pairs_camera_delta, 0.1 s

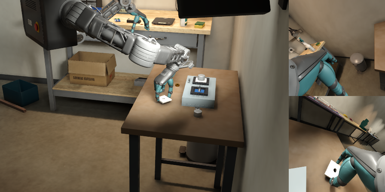R 91 5 1674, -1 90 43, -81 24 -53, 33, tips 15 13 125, 15 79 125, 6 44 68, -10 42 60. L -26 -415 2189, -1 91 42, -82 23 -52, 96, tips 15 12 123, 21 -106 124, 4 -106 125, -13 -107 122. Base. Camera 740, 1 -91 -42

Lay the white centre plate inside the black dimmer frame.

R: position x=+15 y=-20 z=-7 rotation rx=+0.0 ry=+2.7 rz=+1.3 grip=-15 thumb thumb_x=+0 thumb_y=+4 thumb_z=+0 index index_x=+0 index_y=-3 index_z=+0 middle middle_x=+0 middle_y=+0 middle_z=+0 ring ring_x=+0 ring_y=+0 ring_z=+0 | L: position x=+0 y=+0 z=+0 | base forward=+0 left=+0 turn_left=+0.0
